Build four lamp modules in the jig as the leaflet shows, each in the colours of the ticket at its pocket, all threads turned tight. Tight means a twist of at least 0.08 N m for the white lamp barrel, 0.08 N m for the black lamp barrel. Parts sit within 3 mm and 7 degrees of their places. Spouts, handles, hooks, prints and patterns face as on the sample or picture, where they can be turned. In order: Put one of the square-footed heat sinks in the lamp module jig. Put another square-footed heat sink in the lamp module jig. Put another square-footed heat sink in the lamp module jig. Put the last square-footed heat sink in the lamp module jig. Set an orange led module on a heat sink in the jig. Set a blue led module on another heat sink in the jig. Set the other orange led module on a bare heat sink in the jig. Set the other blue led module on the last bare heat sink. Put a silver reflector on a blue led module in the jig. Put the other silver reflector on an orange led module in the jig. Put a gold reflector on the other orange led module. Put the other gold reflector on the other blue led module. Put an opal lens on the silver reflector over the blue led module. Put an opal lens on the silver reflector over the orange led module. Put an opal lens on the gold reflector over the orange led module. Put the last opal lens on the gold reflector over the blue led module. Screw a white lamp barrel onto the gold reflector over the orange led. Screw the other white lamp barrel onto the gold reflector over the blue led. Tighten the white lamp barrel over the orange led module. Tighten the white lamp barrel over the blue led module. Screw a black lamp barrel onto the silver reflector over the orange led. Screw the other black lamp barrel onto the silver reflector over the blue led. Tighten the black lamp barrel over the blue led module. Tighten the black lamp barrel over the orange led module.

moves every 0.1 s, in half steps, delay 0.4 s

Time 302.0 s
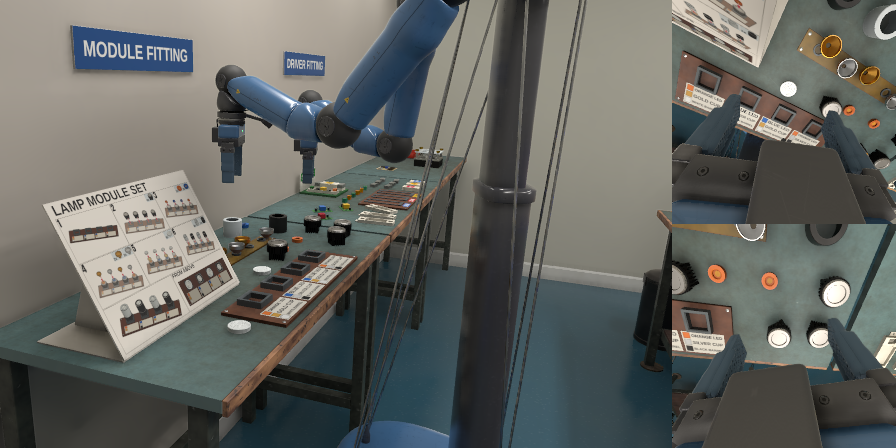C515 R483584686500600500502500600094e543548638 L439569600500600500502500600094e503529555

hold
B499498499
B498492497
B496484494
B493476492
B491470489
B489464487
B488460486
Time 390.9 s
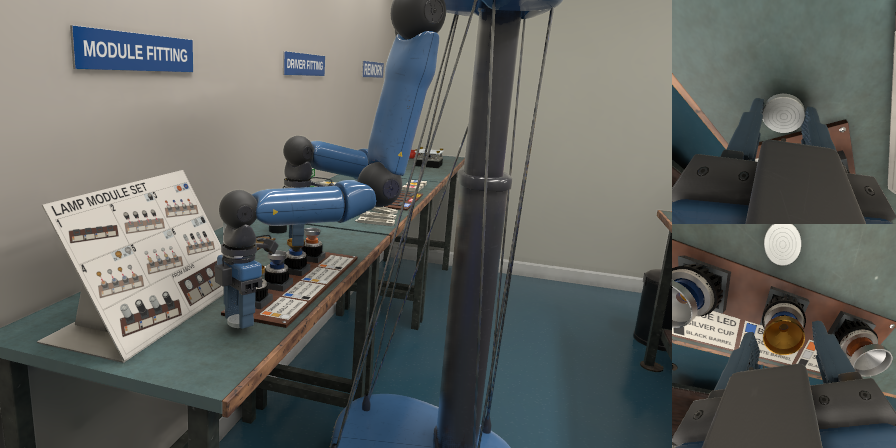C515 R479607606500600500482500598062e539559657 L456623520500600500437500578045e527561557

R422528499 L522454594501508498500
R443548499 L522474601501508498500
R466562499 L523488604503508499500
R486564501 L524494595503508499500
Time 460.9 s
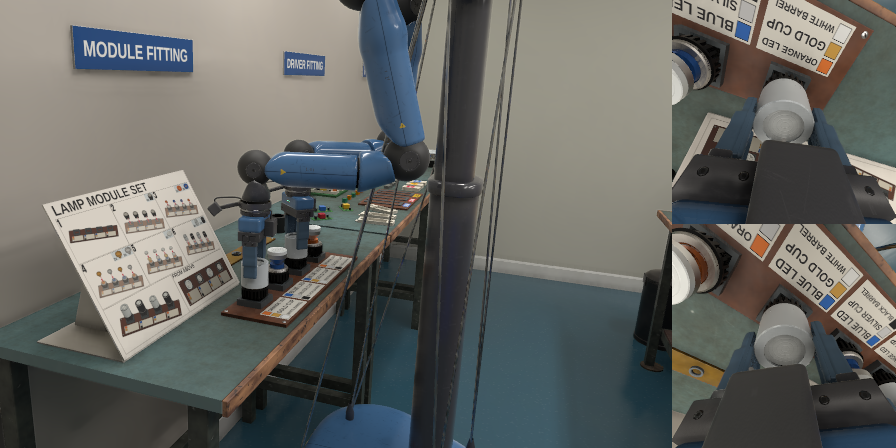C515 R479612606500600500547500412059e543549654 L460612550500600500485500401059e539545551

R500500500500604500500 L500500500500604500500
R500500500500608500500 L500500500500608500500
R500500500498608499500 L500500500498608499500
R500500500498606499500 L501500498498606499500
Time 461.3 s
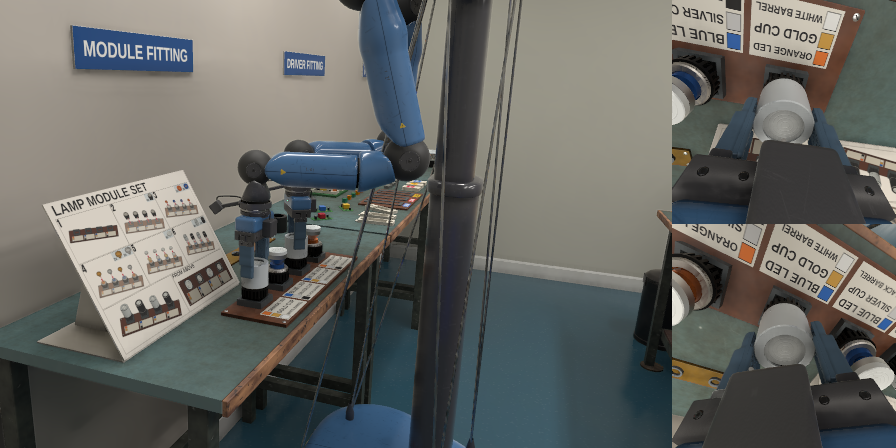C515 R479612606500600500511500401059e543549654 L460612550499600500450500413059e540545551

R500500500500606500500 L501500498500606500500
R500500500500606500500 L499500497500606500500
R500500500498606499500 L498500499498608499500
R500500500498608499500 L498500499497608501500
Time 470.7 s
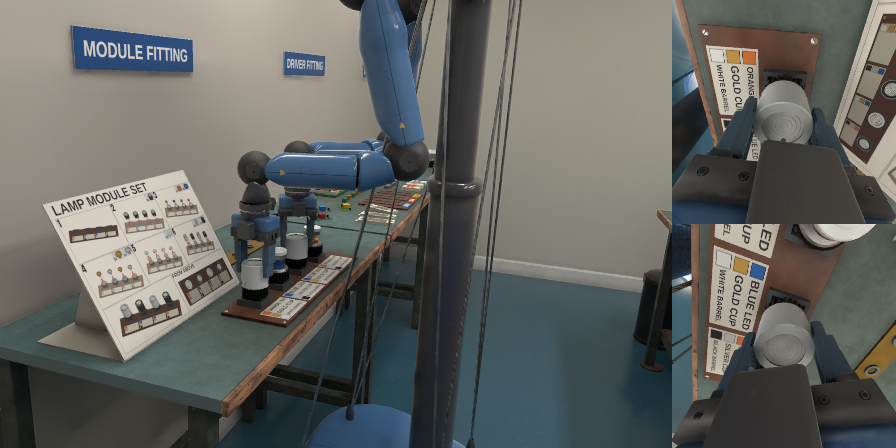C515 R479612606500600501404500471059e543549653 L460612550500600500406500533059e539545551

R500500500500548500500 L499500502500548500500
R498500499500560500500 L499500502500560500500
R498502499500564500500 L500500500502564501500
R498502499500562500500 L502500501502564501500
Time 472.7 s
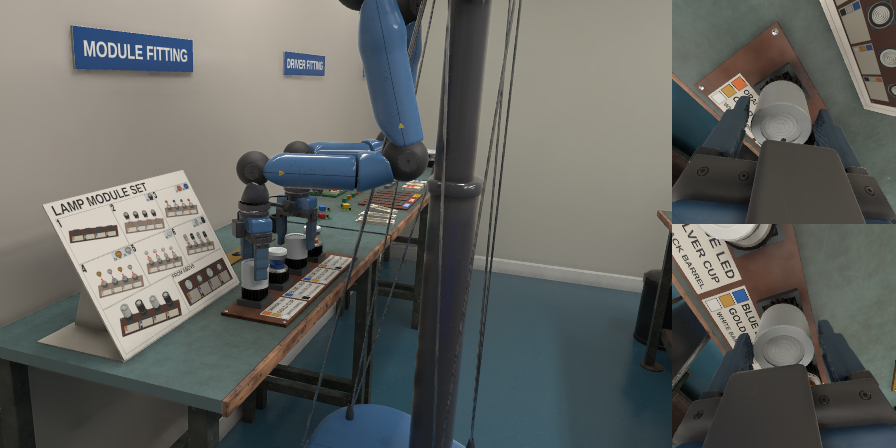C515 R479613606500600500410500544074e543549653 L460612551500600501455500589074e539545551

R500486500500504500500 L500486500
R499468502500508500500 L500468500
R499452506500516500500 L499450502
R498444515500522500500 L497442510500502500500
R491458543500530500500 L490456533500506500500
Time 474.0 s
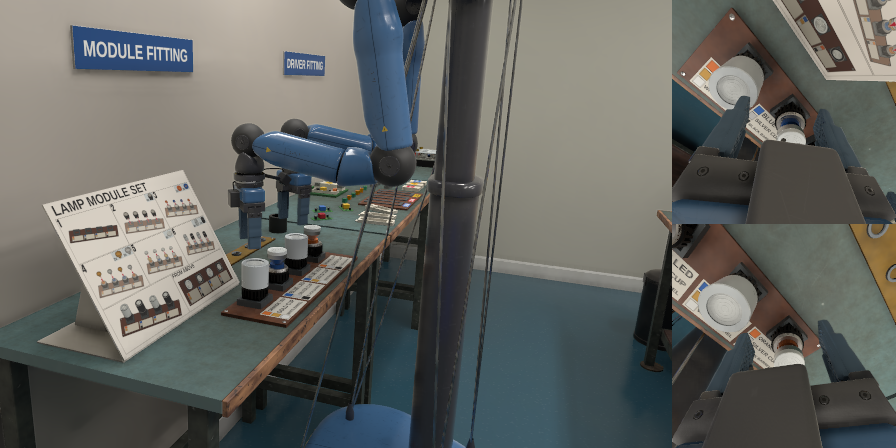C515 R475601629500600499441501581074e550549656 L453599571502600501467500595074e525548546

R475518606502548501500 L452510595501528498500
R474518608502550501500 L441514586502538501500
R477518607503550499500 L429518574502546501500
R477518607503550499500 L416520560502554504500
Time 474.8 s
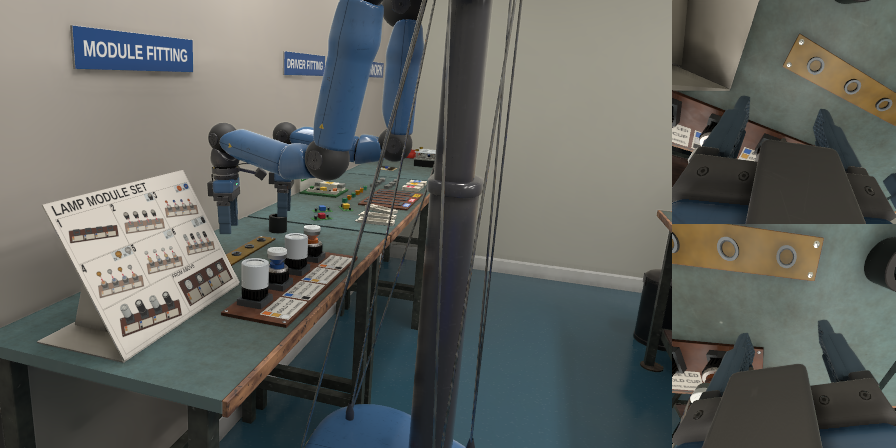C515 R465608675500600499513501599074e541549655 L431605611505600499514500599074e491546566

R484512579500526500500 L429518523502550504500
R489508554503518499500 L450512515502534504500
R494504531503512499500 L470506508501520503500
R496500514 L489502503
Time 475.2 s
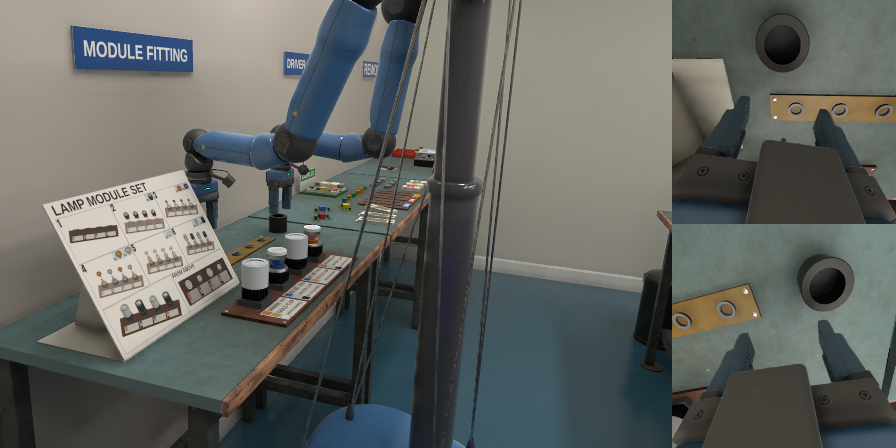C515 R460612698500600499545501589074e529548662 L411610620502600500559499581074e473537576

L497500501502502501500
hold
hold
R500514500 L500514500
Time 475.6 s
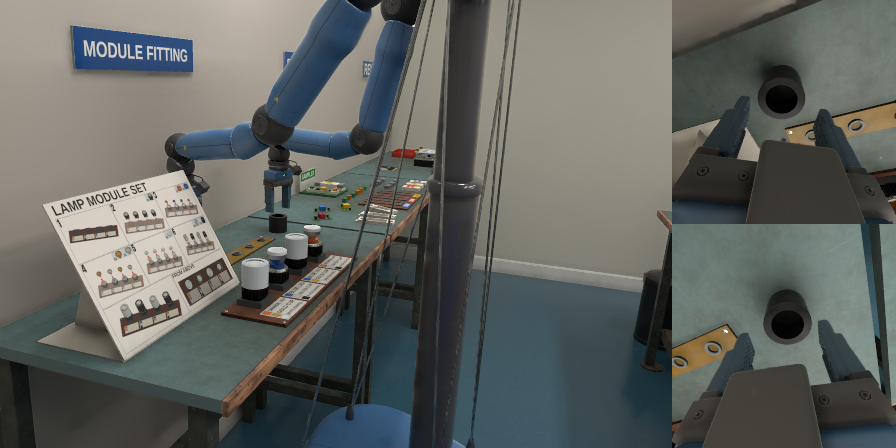C515 R458614709500600499556500583074e525547666 L401613623500600500576500565074e465531581

R500528500 L501528498
R500536500 L501534498
R502536501 L498536499
R503530499 L498532499
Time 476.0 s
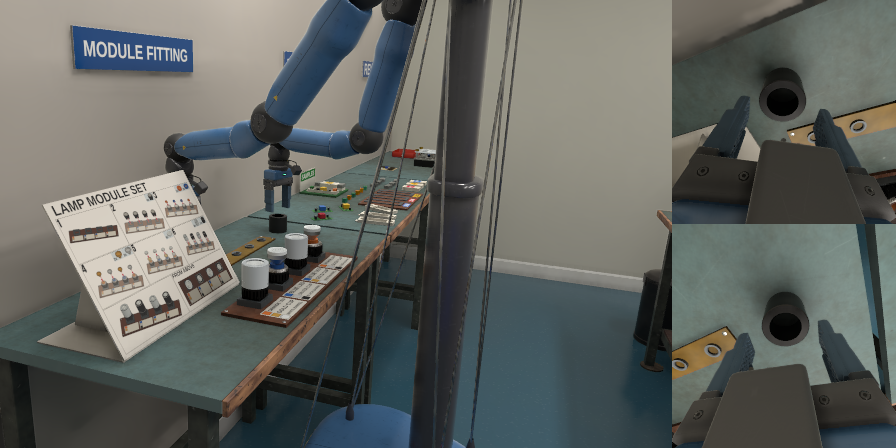C515 R458614709500600500556500583074e525547666 L401613623500600501576499565074e465531581

R501522498 L500522500
R500514500 L500514500
R500508500 L500508500
hold
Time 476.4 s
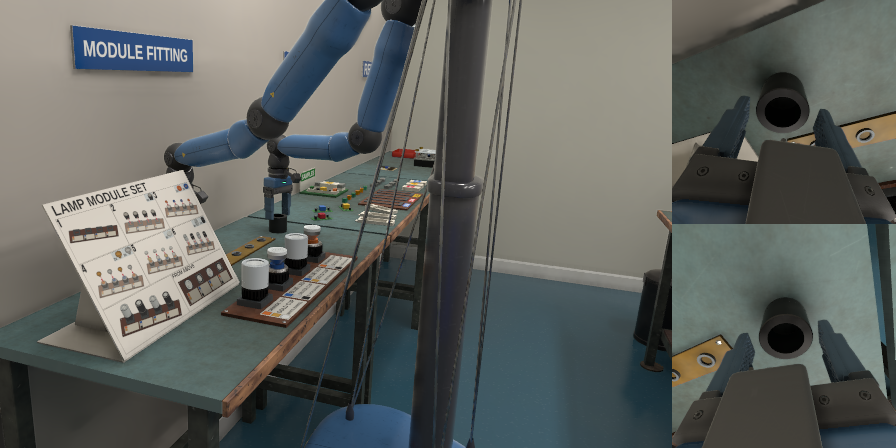C515 R458621709500600500556500583074e524546667 L401621623500600501576499565074e461527583

hold
R500498500500500500473 L500498500499500502473
L502500501
R500500500 L502502501
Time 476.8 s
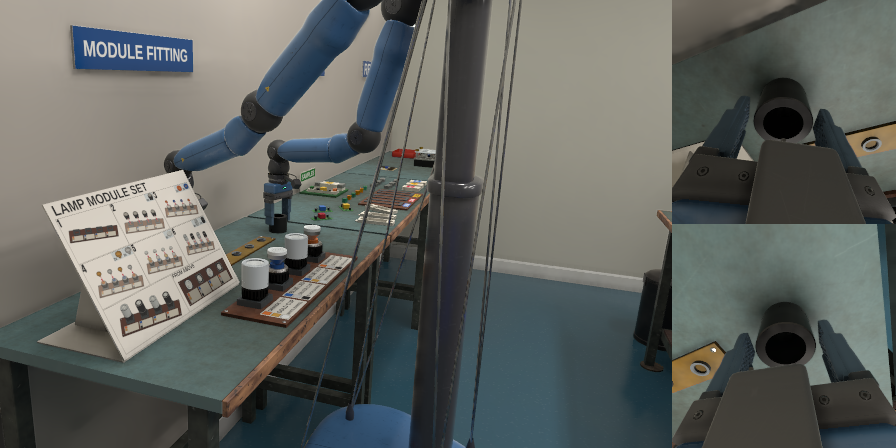C515 R458624709500600500556500583074e523546667 L401624623500600501576499565074e459525584

hold
hold
hold
hold
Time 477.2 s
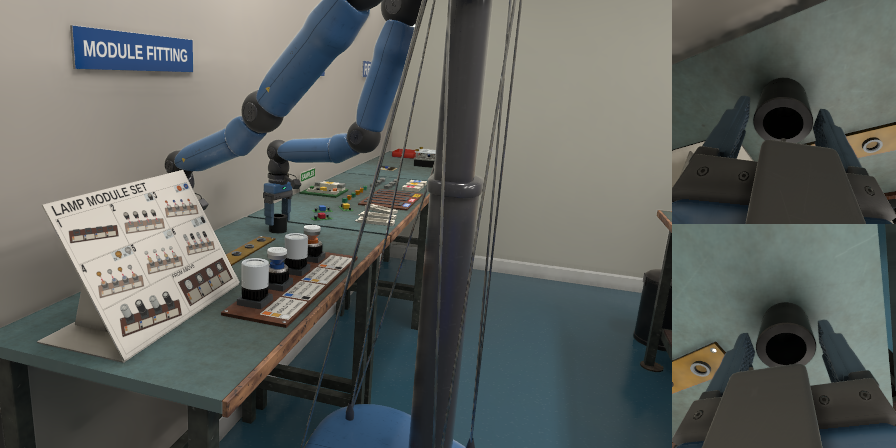C515 R458624709500600500556500583066e523546667 L401624623500600500576500565074e460526585

hold
hold
hold
R501492498500494500500 L500486500
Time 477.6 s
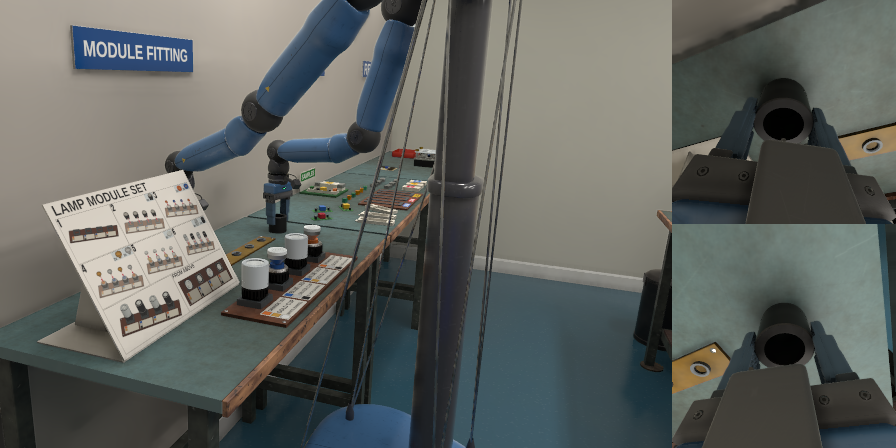C515 R458624709500600500556500583058e523546667 L401624623500600500576500565058e460526585

R501480498500484500500 L500470500
R502460501499470502500 L501448498
R503444499500456500500 L505432496500496500500
R506442490500438500500 L522436490502474501500
R509448477500422500500 L541450482503448502500
R518458457500410500500 L558462471503424502500
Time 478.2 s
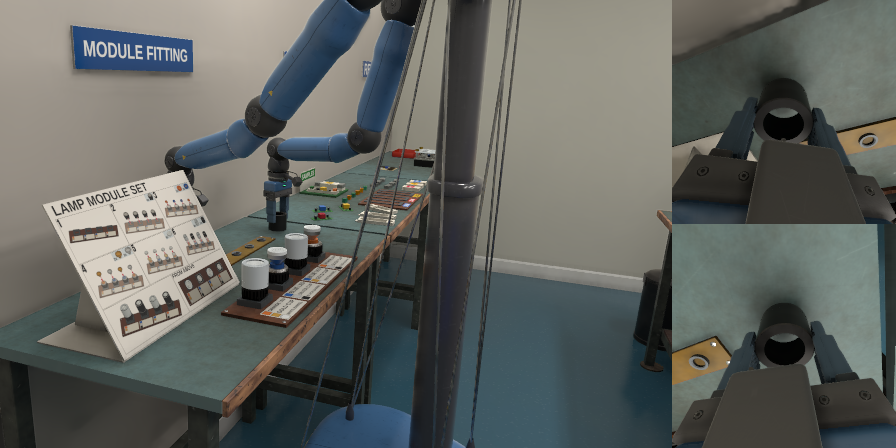C515 R458620709500600500545500589058e524546666 L401618623499600500576500565058e464530582

R527468437500400500500 L569470464502406504500
R532474426500396500500 L576474461501400503500
R531478423500394500500 L578476457501398503500
R531482423500394500500 L576480454500398500500
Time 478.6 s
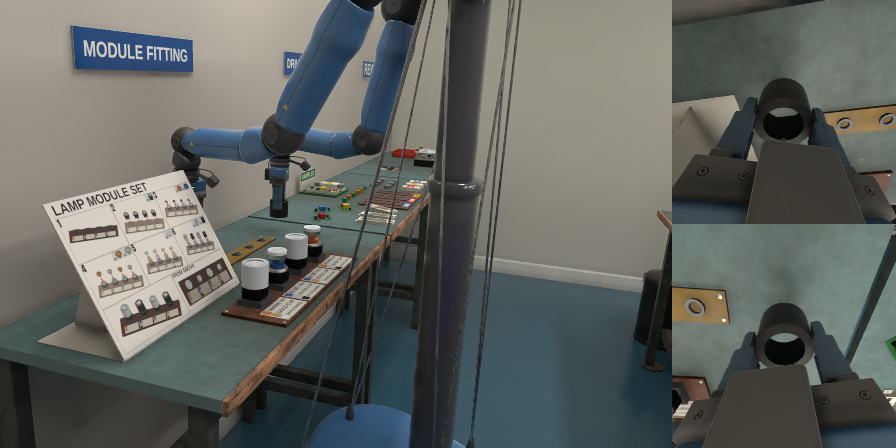C515 R460609704500600500490500600058e529548663 L409606619497600502548500588058e477540574

R533484424500394500500 L576482454501398498500
R533484424498394499500 L574482453500398496500
R531484423498394499500 L573482450503400495500
R531484423500394500500 L574482448503400495500
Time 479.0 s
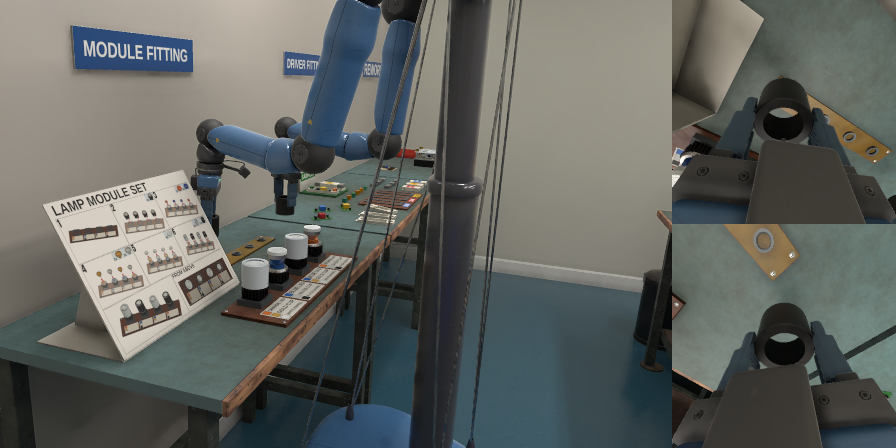C515 R467604687500600500422500562058e540549655 L425601610495600499474499597058e493547564

R532482421500394500500 L574484448502398497500
R532482421498394499500 L574486448503398499500
R531484423498394499500 L574490448503400499500
R533486424497394501500 L572494447501400498500
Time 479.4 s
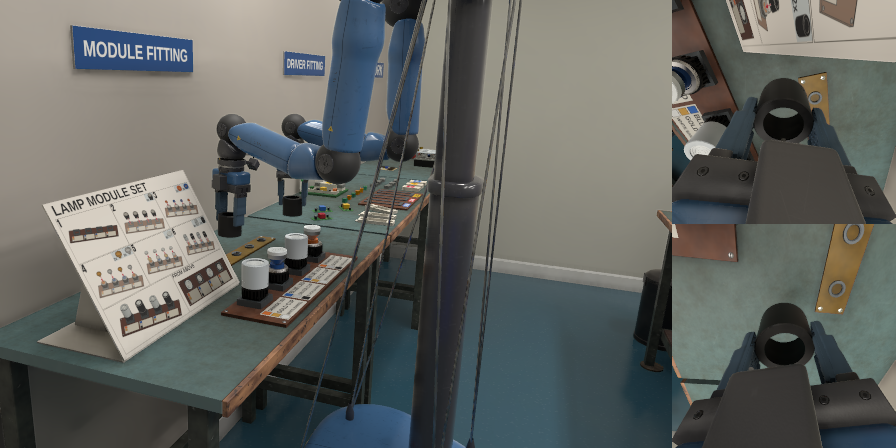C515 R474600670500600500401500486058e552549652 L442596599499600499414500551058e507549554

R533488424497396501500 L569498450501402498500
R530492425500406500500 L560500456500414500500
R528494428500418500500 L549502464500428500500
R524496440498432499500 L534502473500450500500
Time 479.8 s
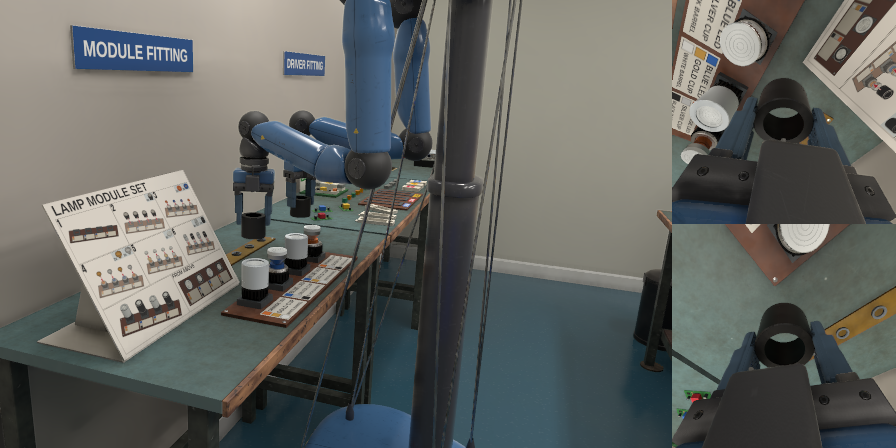C515 R481596653500600500442500418058e560548654 L458594587500600500403500477058e523548543

R518498453498448499500 L521502484500470500500
R512500468498464499500 L508500493500486500500
R507500481498478499500
hold
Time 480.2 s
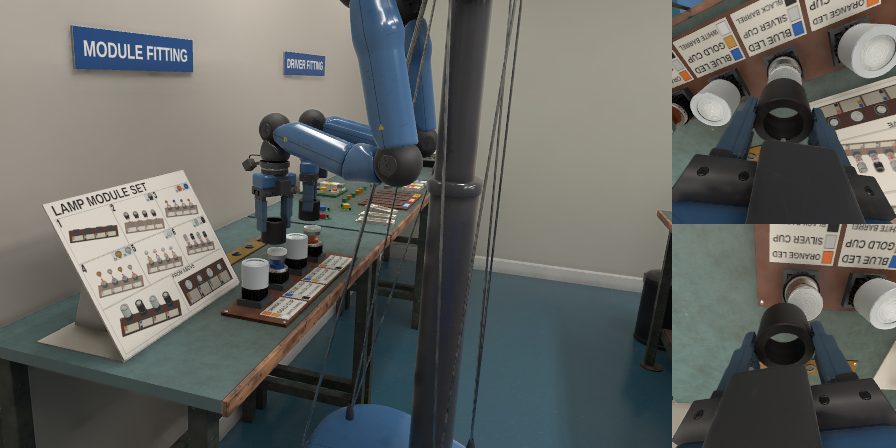C515 R487595638500600500502500400058e564547659 L469594579500600500428500430058e535545535

R499500497
hold
hold
R500512500 L500514500
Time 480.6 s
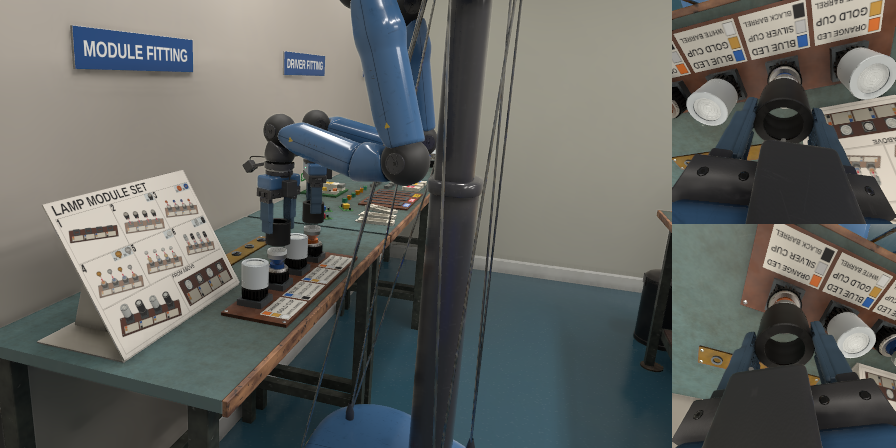C515 R489595633500600500521500402058e563547661 L470594578500600500433500426058e537544534

R500528500 L500528500
R503538499 L500538500
R501540498 L500542500
R500542500 L500542500
R500540500 L500540500
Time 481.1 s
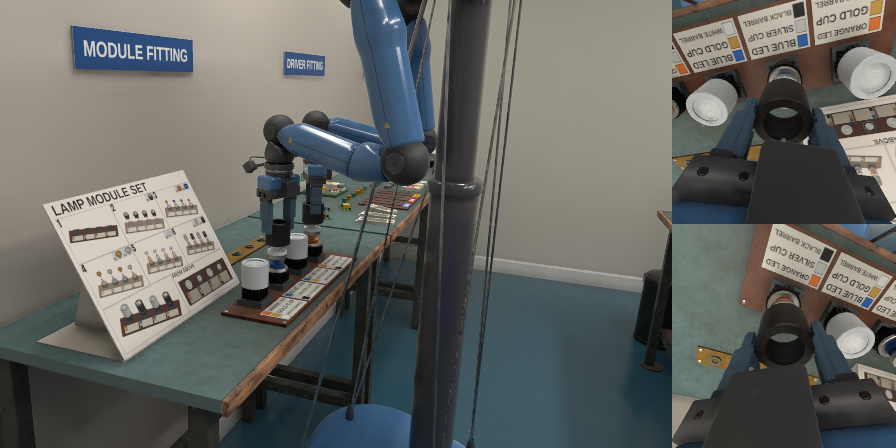C515 R489597633500600500521499402058e563547661 L470597578500600500433500426058e537544534

R500532500 L500532500
R500522500 L500524500
R500514500 L500514500
R500508500500502500500 L499508502500502500500
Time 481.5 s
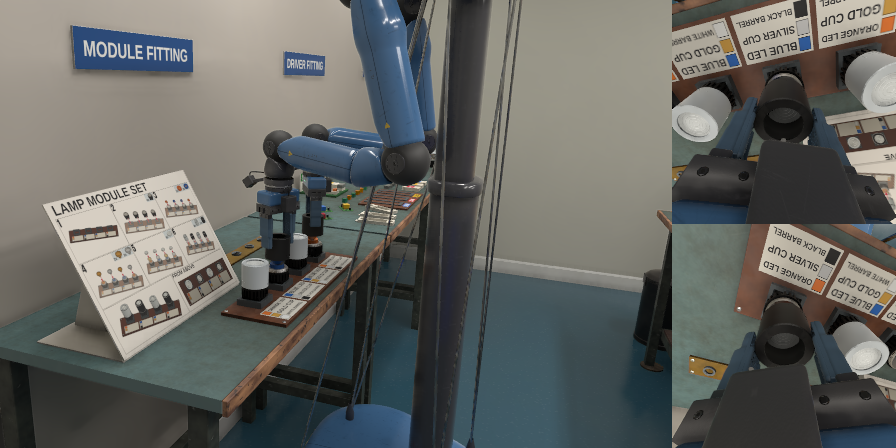C515 R489606633501600500521499402058e564547661 L470606578500600500433500426058e537544534

R500504500500514500500 L500506500500516500500
R500504500500534500500 L501506498500536500500
R500504500500568500500 L501506498500568500500
R500504500500596500500 L501506498500596500500
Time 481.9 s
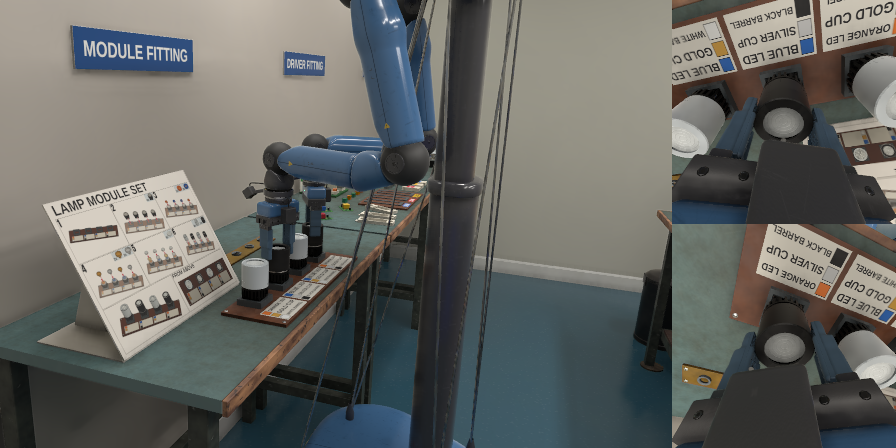C515 R489611633500600500520500402058e563547661 L470610578500600500433500426059e536544534

R500504500500608500500 L501506498500608500500
R500504500500610500500 L501506498500610500500
R500504500500610500500 L501506498500610500500
R502504501500612500500 L501506498500610500500
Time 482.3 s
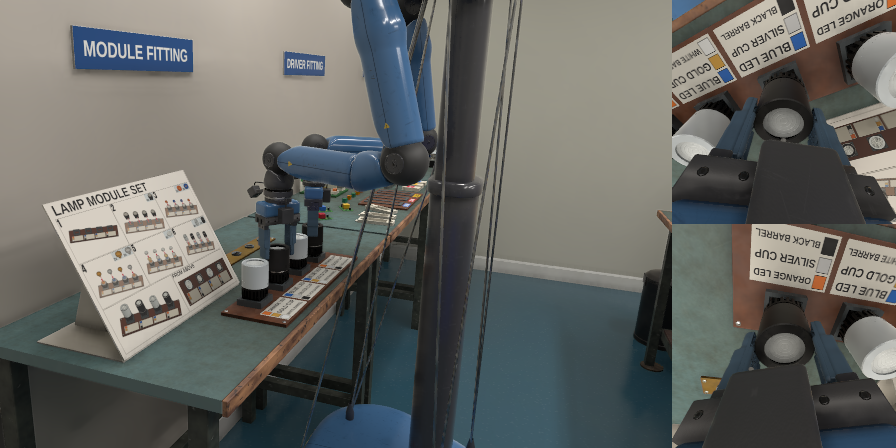C515 R489611633500600499483499401058e563547661 L470610578500600500410500456058e536544534

R502504501500612500500 L500506500500610500500
R502504501501610498500 L500506500500612500500
R502504501501610498500 L498506499502612501500
R500504500500610500500 L498506499502610501500
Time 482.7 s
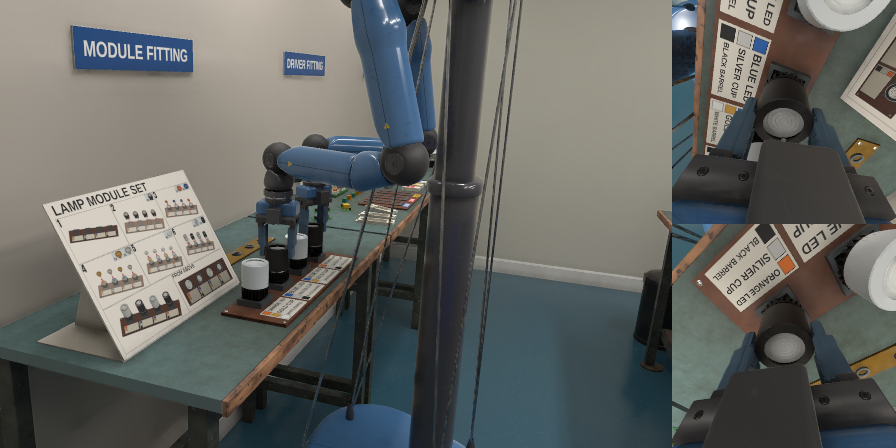C515 R489611633500600499416500445058e564547661 L470611578500600500407500537058e536544535

R500504500498612499500 L498506499501610503500
R500504500498612499500 L500506500501612503500
R501504498498610499500 L500504500500612500500
R501504498498610499500 L500504500500610500500
